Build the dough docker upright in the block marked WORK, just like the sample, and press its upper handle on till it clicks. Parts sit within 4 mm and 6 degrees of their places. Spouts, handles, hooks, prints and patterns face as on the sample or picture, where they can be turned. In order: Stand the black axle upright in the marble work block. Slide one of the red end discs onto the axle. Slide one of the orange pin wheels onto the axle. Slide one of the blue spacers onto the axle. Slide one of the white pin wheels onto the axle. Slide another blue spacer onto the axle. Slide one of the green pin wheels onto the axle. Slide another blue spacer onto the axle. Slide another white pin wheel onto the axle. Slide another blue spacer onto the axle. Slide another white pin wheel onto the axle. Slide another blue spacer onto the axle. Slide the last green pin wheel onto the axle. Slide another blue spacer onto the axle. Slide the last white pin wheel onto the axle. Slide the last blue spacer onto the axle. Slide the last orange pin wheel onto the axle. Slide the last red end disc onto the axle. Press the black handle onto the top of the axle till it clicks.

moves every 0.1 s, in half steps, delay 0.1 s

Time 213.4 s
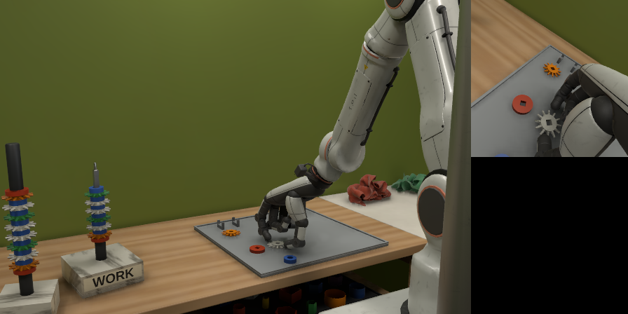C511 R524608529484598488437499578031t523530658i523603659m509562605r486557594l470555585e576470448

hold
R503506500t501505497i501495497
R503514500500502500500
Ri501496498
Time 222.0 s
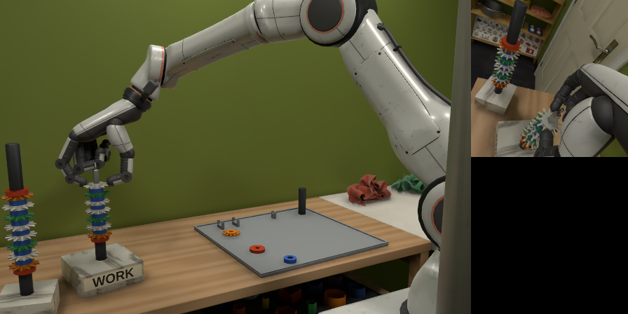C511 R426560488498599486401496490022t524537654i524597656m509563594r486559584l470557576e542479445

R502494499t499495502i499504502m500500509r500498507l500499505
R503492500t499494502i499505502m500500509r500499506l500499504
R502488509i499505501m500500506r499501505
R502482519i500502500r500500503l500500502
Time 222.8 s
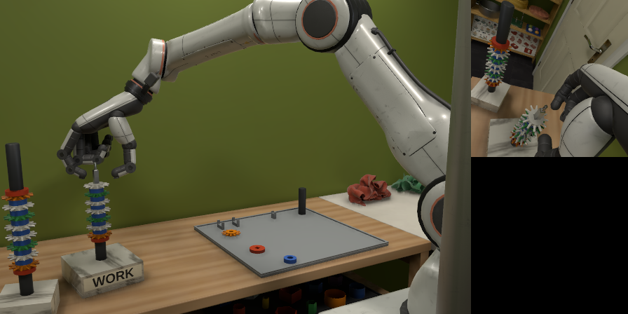C511 R426556495498599486401496490030t523531656i523602658m509562605r486557593l470556583e540482448

R579522532498504501500l500499501
R593530518500504500500
R599534509499504498500
R602536506498506497500
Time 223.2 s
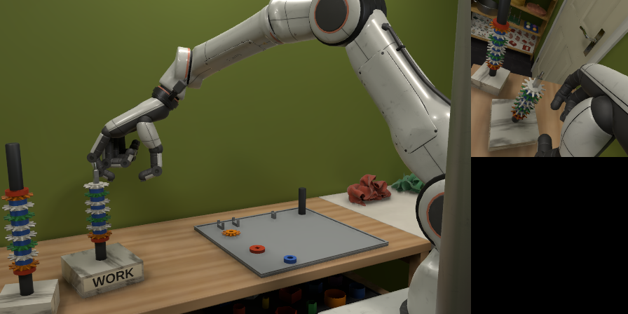C511 R441561503497599486400496493030t523531656i523602658m509562605r486557594l469555584e548478449

R603536505498506497500
R601534502498506497500
R601534502498506497500
R600536500498506497500
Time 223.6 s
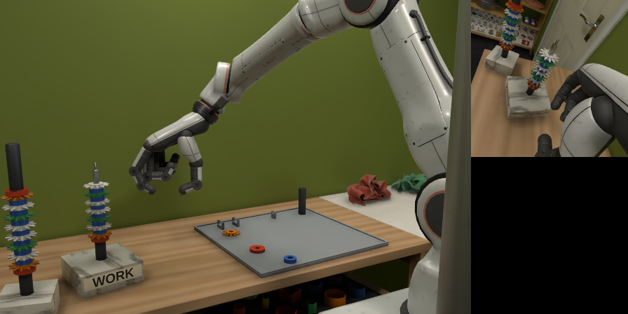C511 R463570504496599484400496498030t523531656i523602658m509562605r486557594l469555584e559472445

R601536502498506497500
R601536502498506497500
R600536500496506495500
R600536500496506495500
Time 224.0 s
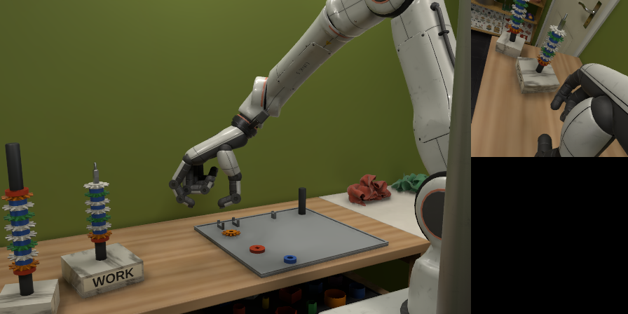C511 R485578505496598483400496503030t523531656i523602658m509562605r486557594l469555584e567468442

R598538501498506497500
R598538501498506497500
R598542501498506497500
R595544501498504497500
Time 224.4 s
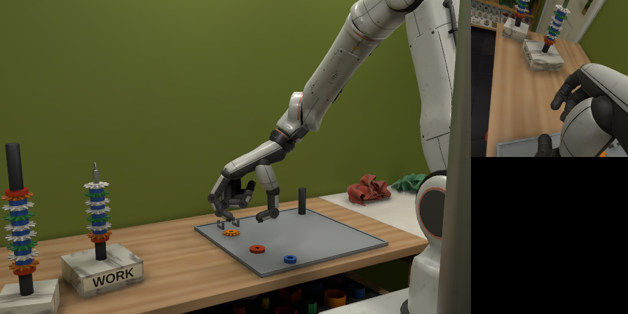C511 R503585505496598482400497508030t523531656i523602658m509562605r486557594l469555584e573467440

R588546502499504496500
R575548502
R554548501499502496500
R536548500
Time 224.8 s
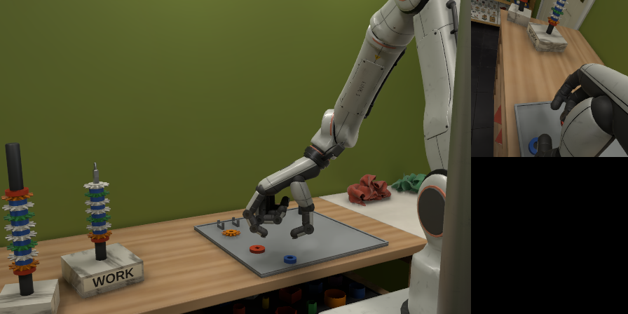C511 R525597505496598481401498512030t523531656i523602658m509562605r486557594l469555584e578467443

R518540501
R507530499
R502516499
hold
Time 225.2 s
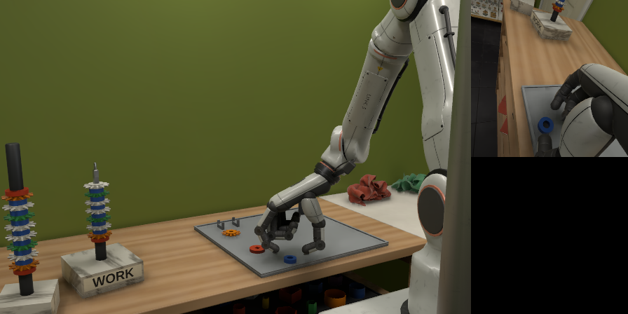C511 R530606506497598480401499513030t523531656i523602658m509562605r486557594l469555584e578470449

R500498500500500500500
hold
R502500499t501503498i501497498
R500506497t501505498i501495498
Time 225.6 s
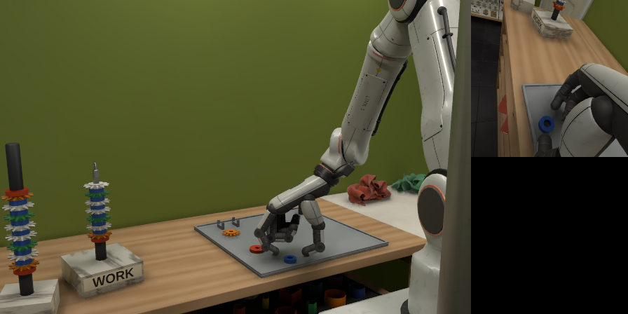C511 R530607506497598480401500513030t523531656i523602658m509562605r486557594l469555584e578470450

R499514498
R499516498i500495500
R500514500t500504500i500496500
R502508499t501505500i501496500
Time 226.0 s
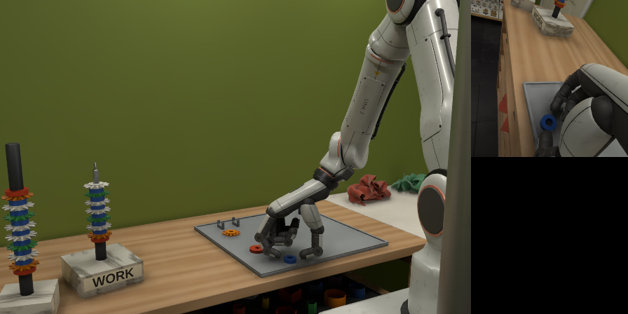C511 R530609506497598480401500513023t524535655i524597656m509562605r486557594l469555584e577471452

R502504499i501495500
hold
Rt500502500i500496500
Ri500495500
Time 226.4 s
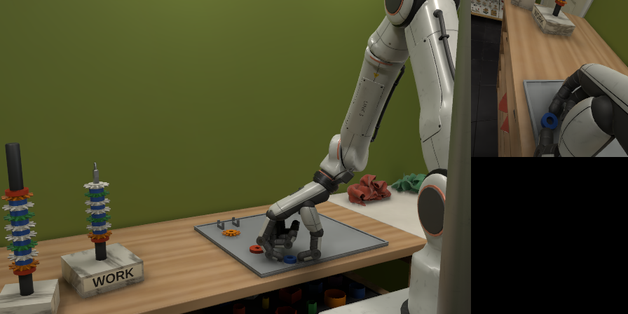C511 R530610506497598480401500513015t524540654i525591656m509562605r486557594l469555584e577471453

Rt500502500
Rt500499500i499500500
Rt500502499i500499499m500500498r500500498l501501499
Rt501504499i501497498m500499495r500500496l501501496
R502498499t500504499r500500496
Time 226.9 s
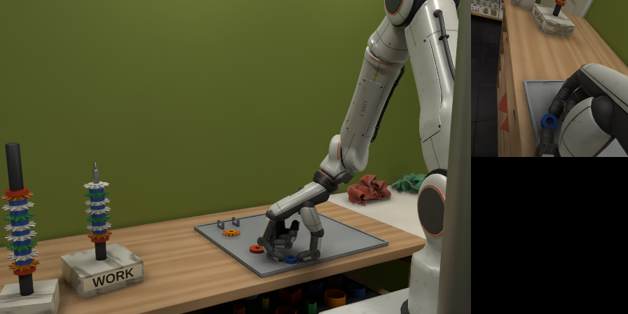C511 R530611506497598480401500513013t524541654i525588656m509562604r486557593l470556583e577471453

R502490499t501505499i501495499m500500495r500500496l501501496
R500482500t500503499i500496499m500500495r500500496l501501497
R500470500t500502500i500498500m500500496r500500496l501501497
R502462499m500501496r500501496l500501497
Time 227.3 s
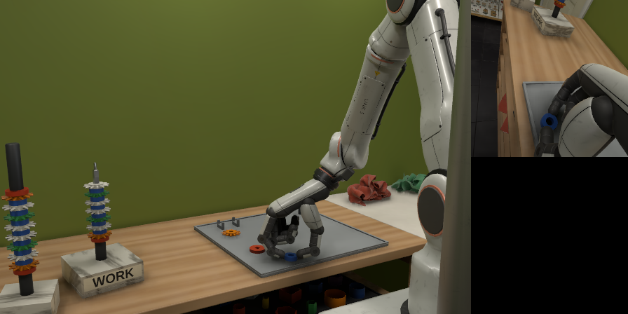C511 R530609506497598480401500513011t525542654i525587656m509561598r486557588l470557579e577471451

R500466497
R502476499m500501499r499502498
R500488500
R500494500
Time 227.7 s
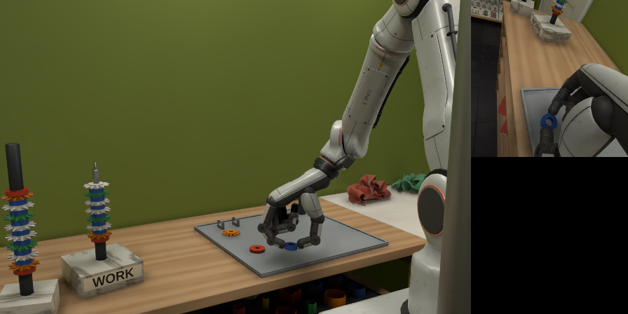C511 R530602506497598480401500513012t524542655i525588656m509562594r486558584l470558576e578469446

Rl500500501
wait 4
R499500498
hold
hold
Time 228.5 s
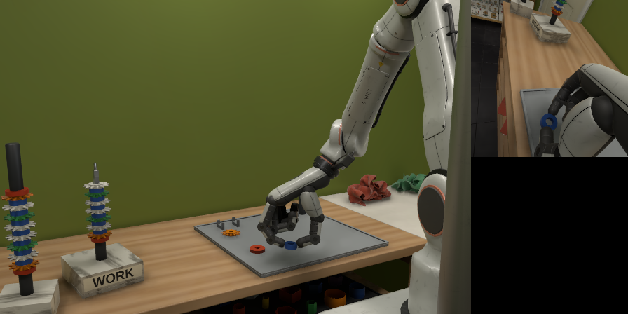C511 R529602506497598480401500513012t524542655i525588656m509562594r485559584l469558577e578469446

hold
R483494498t500502499m500500501r500500501l501499500
R465490497l501499501
R446492497m500500502
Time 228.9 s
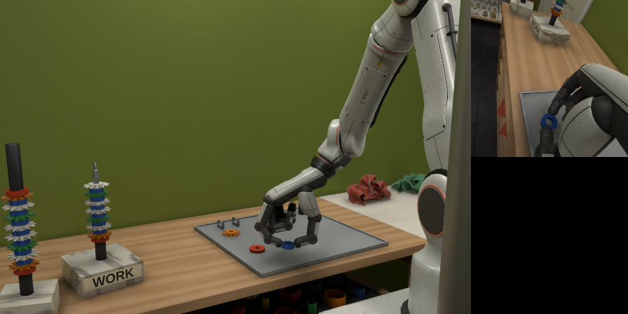C511 R527601505497598480401500513012t524542654i525588656m509562595r486559585l469558577e578469446

R432494495500502500500r500500501
R423498492
R413498493501504502500
R410496492501504502500
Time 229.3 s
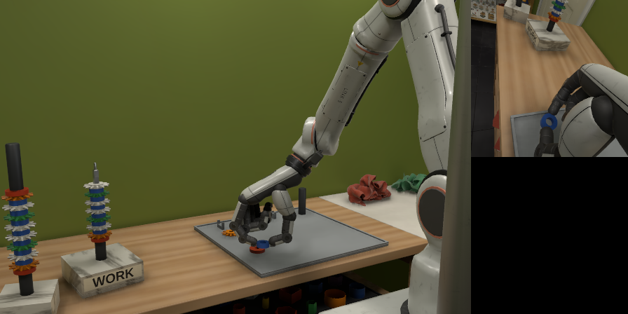C511 R511600505498598479401501513012t524541654i525588656m509562596r486559586l469557577e573469446

R410492492500504500500
R411484494t500504499i500497499m500500499r500500499
R412476495501504502500l501500499
R417464495501506502500m500500498r500501498
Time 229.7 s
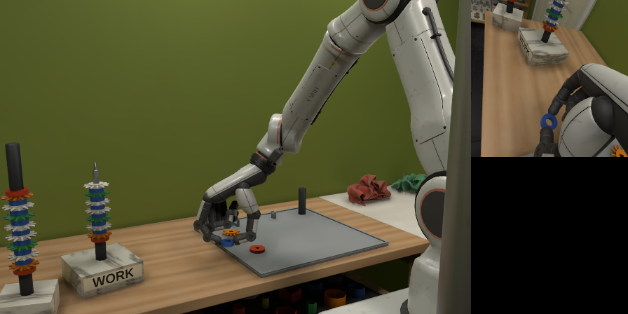C511 R493599503499598479401502515012t524542654i525588656m509562596r486559586l469557578e566471447

R419452495l501501499
R424446494500504503500
R429442495500506503500
R431438496
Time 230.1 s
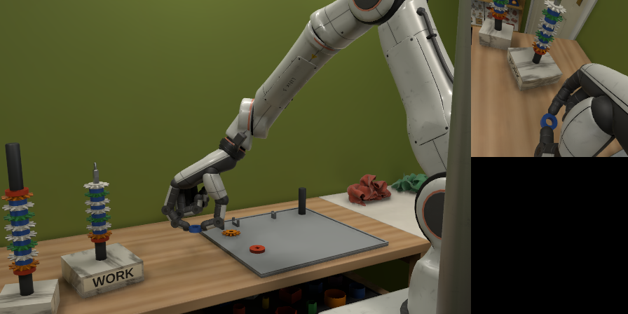C511 R473588502498598479402502519012t524542654i525588656m509562594r486559584l470558576e561471445

R435436495500504500500
R435436495500504500500
R434434494501504502500
R438434493501504502500
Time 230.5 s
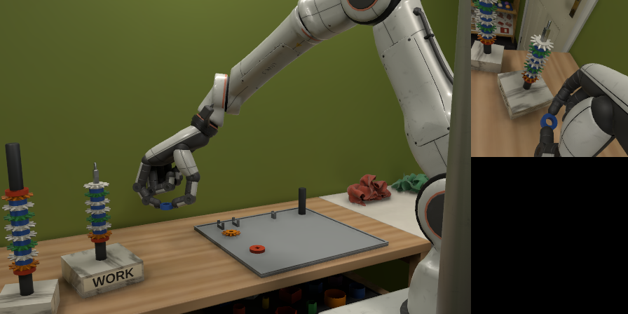C511 R458574501498598479402503522012t524542654i525588656m509562594r486559584l470558576e557471443

R438432493500504500500
R438432493
R438434493498502501500
R439434490500504503500
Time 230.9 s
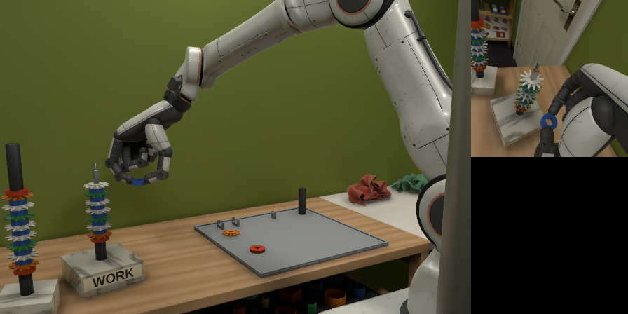C511 R444560500498598478403504524012t524542654i525588656m509562594r486559584l470558576e553473442

R442438487
R452448484500502500500
R459458487
R469474484
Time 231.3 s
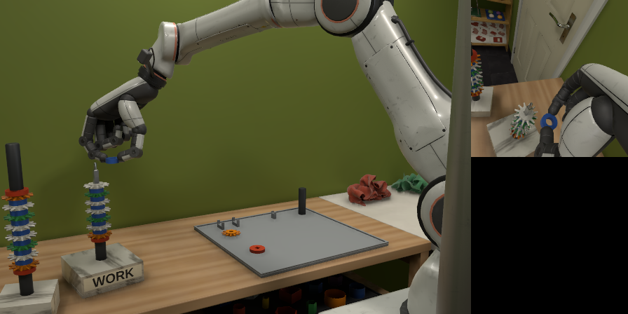C511 R431548497498598478404504526012t524542654i525588656m509562594r486559584l470558576e547476443

R482486484
R493492488
hold
hold
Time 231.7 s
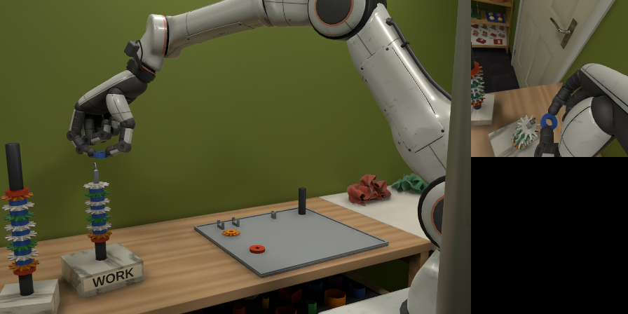C511 R427545494498598478404504526012t524542654i525588656m509562594r486559584l470558576e544477443

R503498500
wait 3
R504496499
hold
hold
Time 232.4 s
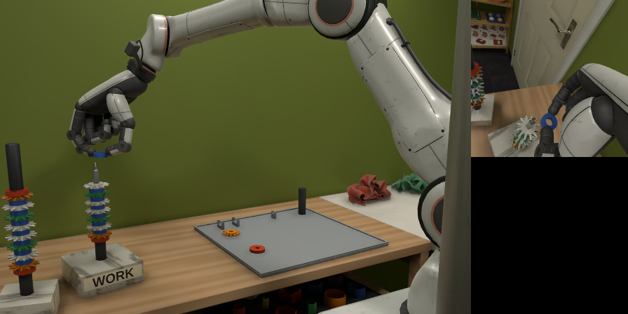C511 R427545494498598478404503526012t524542654i525588656m509562594r486559584l470558576e545477443

hold
R500498490501500502500
R498498481
R497498474501500502500
R497500474502500503500
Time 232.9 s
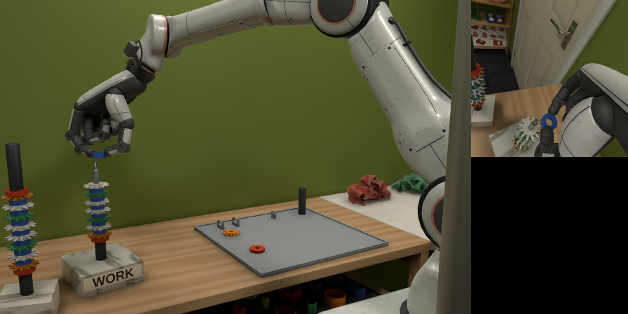C511 R427545493497598478404503526012t524542654i525588656m509562594r486559584l470558576e545476442

R497502480
R499504486
R502506493
R503510498
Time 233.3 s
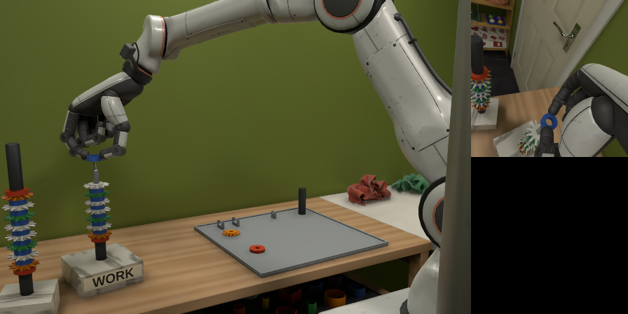C511 R425546488496598480404501526012t524542654i525588656m509562594r486559584l470558576e546475439

R504512499
R504512499
R504512499
R502512499
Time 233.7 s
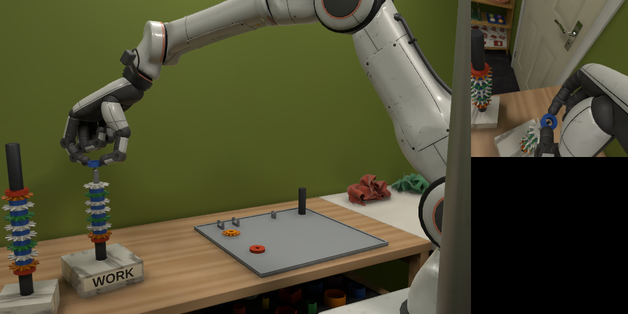C511 R425549488496598479404501526012t524542654i525588656m509562594r486559584l470558576e546475439

R500512500
R500512500
R503520500
R504524499
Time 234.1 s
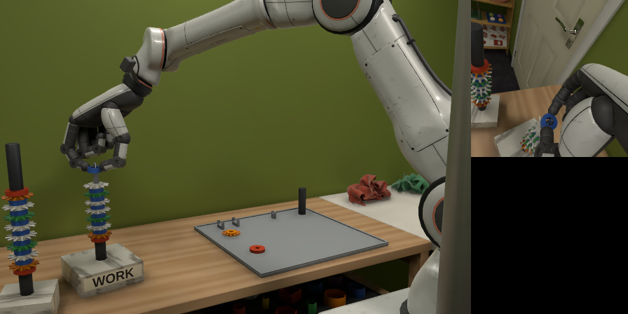C511 R425552488496598479404501526012t524542654i525588656m509562594r486559584l470558576e545475440

R504524499
R503518498
R503510498
hold
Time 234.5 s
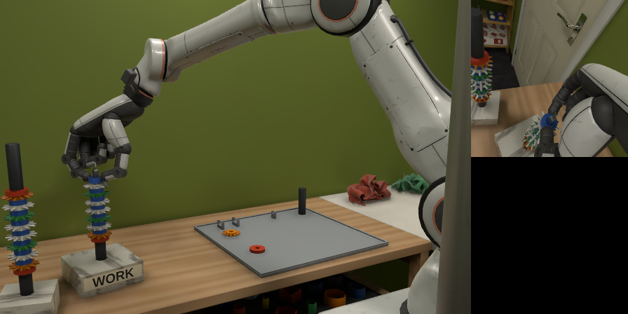C511 R425558488496598479404501526012t524542654i525588656m509562594r486559584l470558576e545476440

Rt500503499
Rm500500501r500500501
Rt500502499i500498499
Rt500501500i500499500r499500500
R503496500t500499500i500501500m500500499r500500499
R503494500t500499500i500501500
R503494500t500498500i500502500
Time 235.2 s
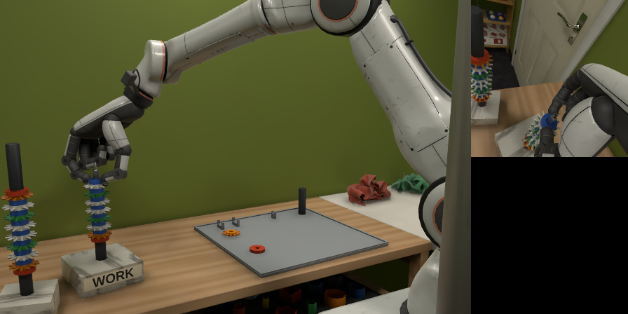C511 R425558488496598479404501526013t524541655i525589657m509562595r486559584l470558576e545476440

R505488506t500497500i500503500
R508480517t499494500i499507500m500500502r500500501l500499501
R513480533t498490503i498511500m500499506r500498504l500499502
R518486545i498510502m500500508r500497505l500499502
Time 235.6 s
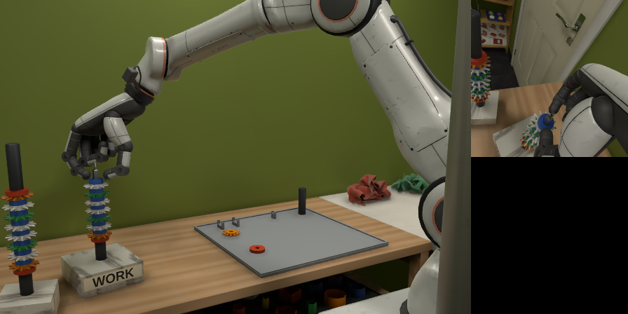C511 R426556490496598480404501526019t524538655i524593657m509562595r486559584l470558576e545476441

R527496557t499496502m500500507r500497505l500500502
R542508563m500500505r500500503l500500502
R559522565r500500503l500500502
R568534561l500500502
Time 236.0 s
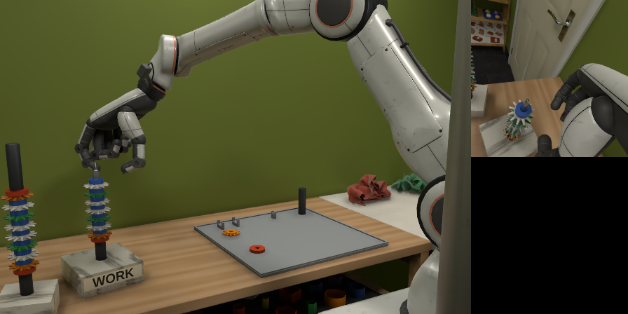C511 R432555502496598480404501526031t522530657i523603659m509562604r486556590l469557579e546477446

R572540558500502500500r500500502l500500502
R576542557r499501502l500500502
R577544556l501500502
R575544553501502502500
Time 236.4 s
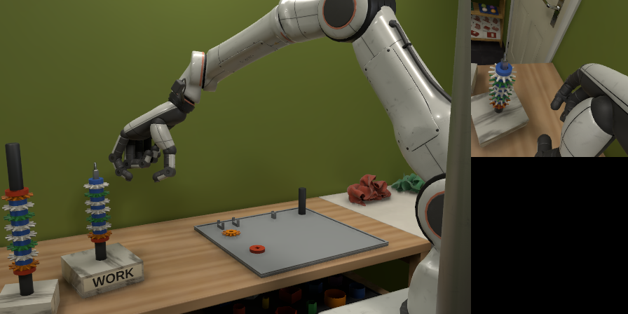C511 R447564516495598479404501527031t522530657i523603659m509561605r486557593l469557582e550477450

R577546552l501499501
R579546552l500499501
R578546553
R575544553l501499501
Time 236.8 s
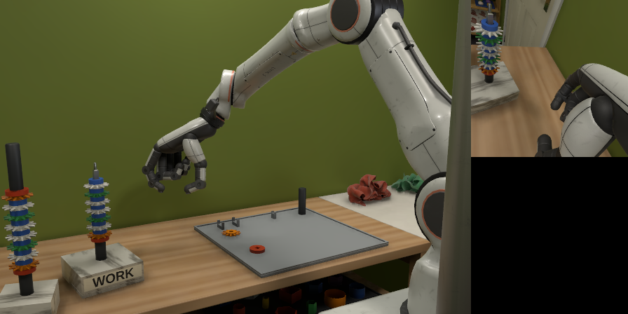C511 R463575528494598480404500528031t522530657i523603659m509561605r486557594l470556584e555478456

R575546550502502499500
R575548550
R574552551
R571554551500500500500
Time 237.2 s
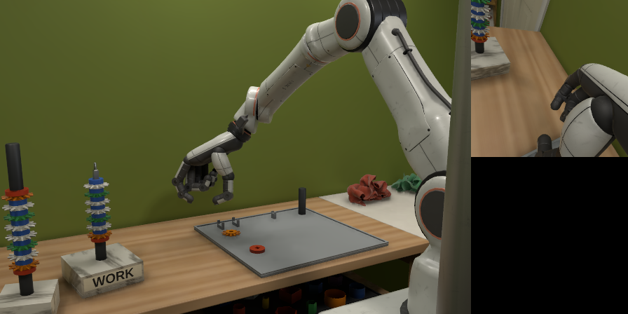C511 R480585539494598480404500529031t522530657i523603659m509561605r486557594l470555584e559482463

R561558541
R548558531501502502500
R532556521
R519550511
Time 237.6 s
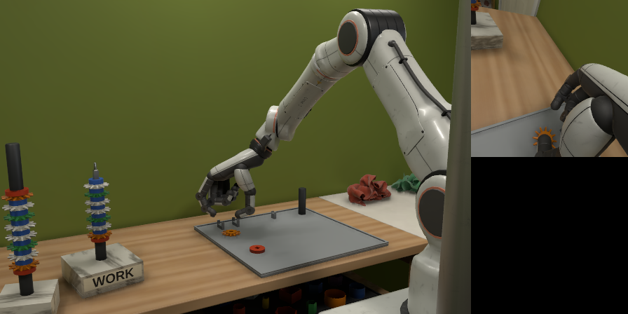C511 R493598549493598480404499529031t522530657i523603659m509561605r486557594l470555584e562488472

R507540502
R503530500
R502514499
hold
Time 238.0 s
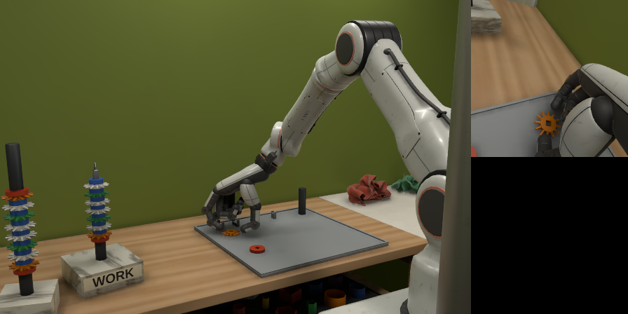C511 R495607551493598480404499529031t522530657i523603659m509561605r486557594l470555584e562492476

hold
hold
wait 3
R499498498
hold
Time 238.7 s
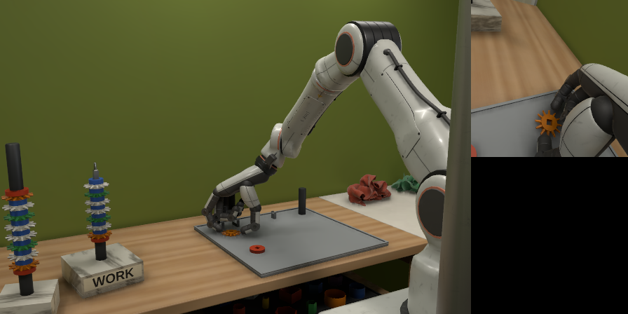C511 R495608551493598481404499529031t522530657i523603659m509561605r486557594l470555584e562492476

hold
hold
R502506499t501505497i501495498
R502514499500498500500
Rt501504498
